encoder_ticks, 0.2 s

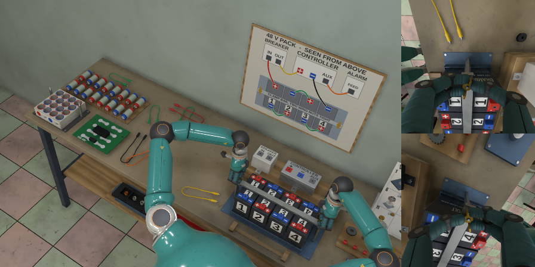R joints 118 76 -85 101 -68 89 24, 483 -233 139, -8 5 -100, -90 -44 4, 4, tips 0 -13 129, 12 7 130, -12 8 130. L joints 128 67 -94 104 -66 77 57, 484 139 138, -1 -10 -99, 100 -4 0, 3, tips 0 12 129, 12 -5 130, -12 -11 131. Torso joints 422. Base. Camera -582 -266 1603, 60 34 -73, 54 -84 5
3393,2915,1086,3201,1275,3062,2319,4,0,-13,129,12,7,130,-12,8,130,3505,2807,976,3228,1303,2926,2702,3,0,12,129,12,-5,130,-12,-11,131,422,0,0,2048

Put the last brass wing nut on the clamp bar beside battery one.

3402,2934,1073,3226,1263,3029,2629,0,0,-4,125,12,-1,125,-12,-1,125,3474,2781,1019,3198,1294,2981,2403,0,0,2,123,12,-1,128,-12,1,124,422,0,0,2048
